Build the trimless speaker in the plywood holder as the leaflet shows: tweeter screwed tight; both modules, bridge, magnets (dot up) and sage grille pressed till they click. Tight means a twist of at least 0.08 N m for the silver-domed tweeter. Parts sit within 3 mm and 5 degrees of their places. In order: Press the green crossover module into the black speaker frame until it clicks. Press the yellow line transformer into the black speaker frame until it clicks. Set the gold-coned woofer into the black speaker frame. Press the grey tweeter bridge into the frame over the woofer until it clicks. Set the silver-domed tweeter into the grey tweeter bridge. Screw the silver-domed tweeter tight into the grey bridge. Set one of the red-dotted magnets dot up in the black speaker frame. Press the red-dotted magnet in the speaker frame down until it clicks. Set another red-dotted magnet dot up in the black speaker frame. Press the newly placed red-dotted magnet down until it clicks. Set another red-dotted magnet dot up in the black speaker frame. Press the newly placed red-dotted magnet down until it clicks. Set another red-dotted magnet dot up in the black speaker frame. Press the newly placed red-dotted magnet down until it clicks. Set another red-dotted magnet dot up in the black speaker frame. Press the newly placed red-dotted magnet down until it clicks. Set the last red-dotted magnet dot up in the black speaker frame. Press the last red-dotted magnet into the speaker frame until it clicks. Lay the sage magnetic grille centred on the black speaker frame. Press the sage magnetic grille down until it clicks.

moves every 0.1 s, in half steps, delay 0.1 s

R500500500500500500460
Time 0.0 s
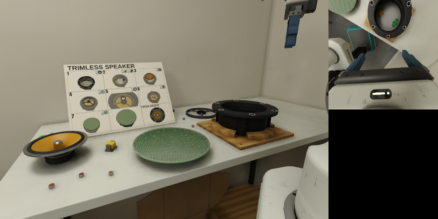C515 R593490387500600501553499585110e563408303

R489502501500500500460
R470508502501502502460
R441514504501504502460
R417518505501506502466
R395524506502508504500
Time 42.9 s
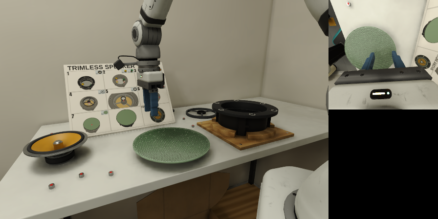C515 R485539383501600500459501591050e526420326

R369510463
R368510464501498502500
R369508465
R370508464
R373510465
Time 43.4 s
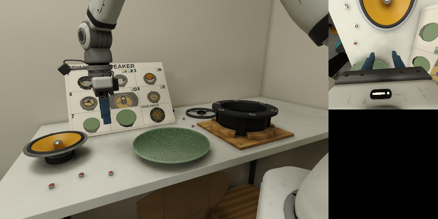C515 R452541373500600500458500591050e508427325

R378512465
R396518471
R423524479
R455526488
R481520494
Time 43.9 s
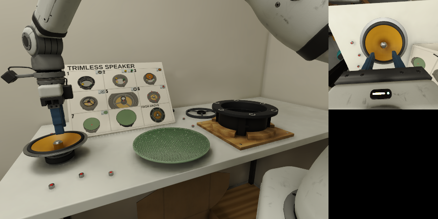C515 R424544365500600500458500591050e492439323

R495512498500498500500
hold
R500502500
hold
hold
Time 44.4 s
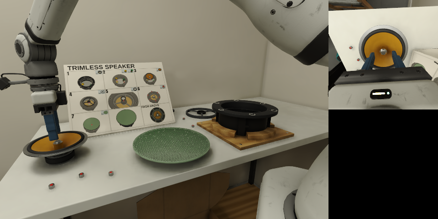C515 R421548365501600500458500591050e489442324

hold
R501508502500500500492
R503518501
R503530501
R503532501
R503526501
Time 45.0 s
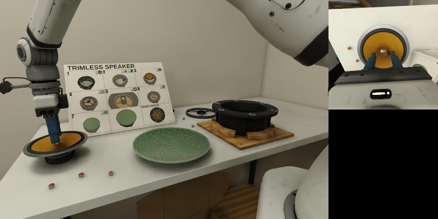C515 R422551365500600500458500591042e488443324

R502514499
R500506500
hold
R500500500
hold
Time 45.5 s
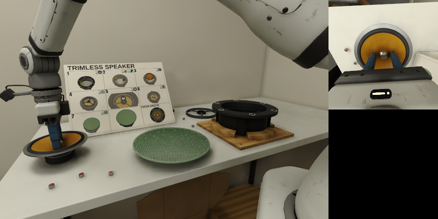C515 R422555365500600500458500591042e487445325

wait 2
R500500500500502500460
R500500500500502500460
R500500500500500500460
R500498500500500500462
hold
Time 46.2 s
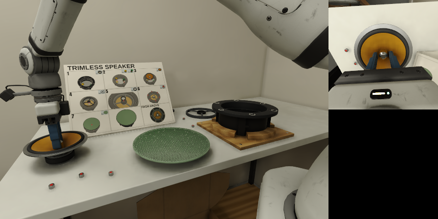C515 R422555365500600500458500591029e487445325

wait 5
R502496499
hold
hold
R503478501
R511460503
R538448512
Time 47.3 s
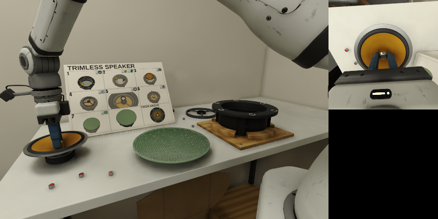C515 R422554365501600500458501591024e488444325

R569448520
R597454530
R614462535
R623470537
R623470537500502500500
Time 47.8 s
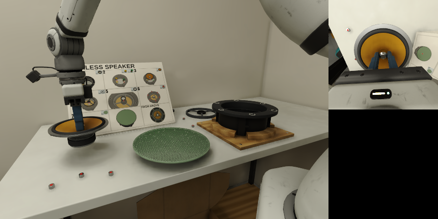C515 R440544371500600500458500591024e501432325

R623470537
R623470537
R624472538
R624472538500502500500
R623472539
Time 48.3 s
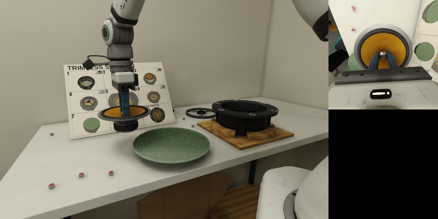C515 R472537381500600500459500591024e520422325

R622472538
R622472538
R623472537
R624472538499502498500
R624472538
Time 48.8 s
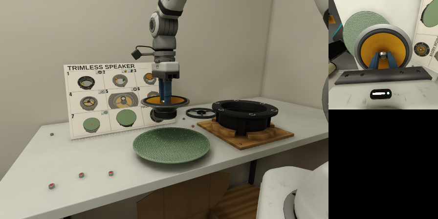C515 R503531390500600500460500592024e536416324

R623472539
R623472539
R624472538502502499500
R625474540
R624480538500502500500
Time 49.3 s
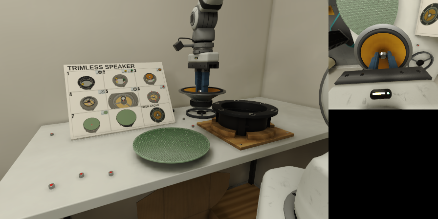C515 R535526400500600500461500592024e548415325

R624486538
R626494537500502500500
R622506535
R593536526
R559562517
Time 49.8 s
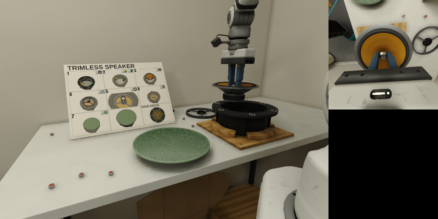C515 R567524409500600500462500593024e560417331

R527572508
R509564504
R500542500500502500500
R497520499
R500504500
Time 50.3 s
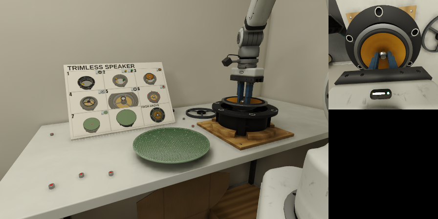C515 R575540412500600500463500593024e564424340

hold
hold
hold
hold
R499502498
R499510498
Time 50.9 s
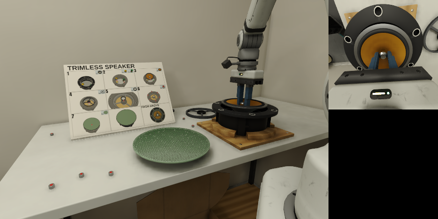C515 R575541412500600500463500593024e564424341

R499526498
R500534500
R500530500
R499518498
R499510498
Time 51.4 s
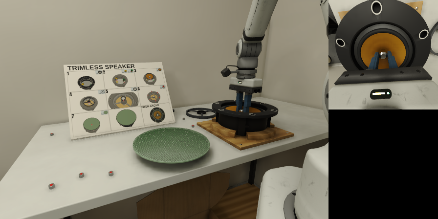C515 R575549412500600500463500593024e565427345

R499508498
R500506500
R500502500
hold
hold
R500496500
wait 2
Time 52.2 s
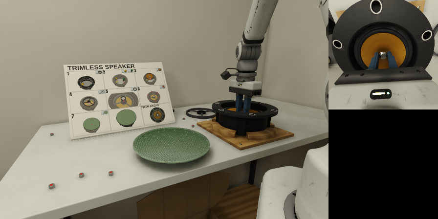C515 R574551412500600500463500593024e565428346

hold
R500500500500500500510
R500500500500500500507
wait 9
R500502500
hold
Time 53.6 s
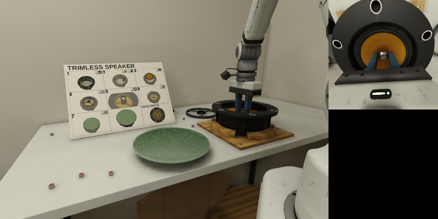C515 R574551412500600500463500593031e565428346

R500500500
hold
R500498500500500500528
R500488500
R500470500
R499444503
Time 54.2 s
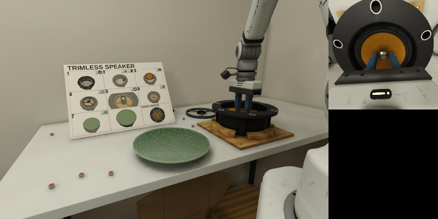C515 R574549412500600500463500593039e565428346

R494422510500498500500
R480434544500496500500
R462462583500494500500
R452492611500494500500
R447502618500494500500
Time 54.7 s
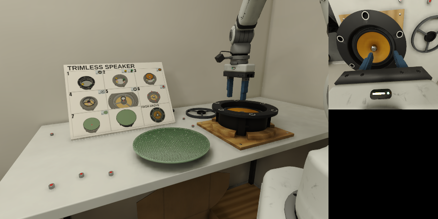C515 R569536423500600500460500592059e562426344

R449506617500494500500
R452512618
R452530616500496500500
R455548607
R461568593503500501500
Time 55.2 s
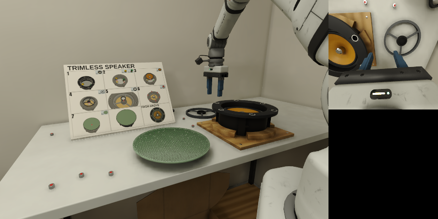C515 R556539453500600499456501590059e556446364

R469582578
R478580552
R488570533
R495546516
R498526505
